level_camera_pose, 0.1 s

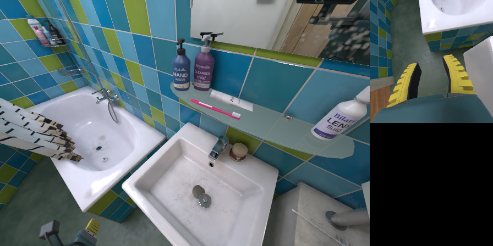R -305 501 18, -47 82 34, 53 -5 85, 51. Base. Head -25 45. Camera 1439, 0 71 71, 100 0 0
R424625255453582534553495585051 B500500500 E500500

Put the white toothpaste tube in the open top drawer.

R424620255453582534553495585050
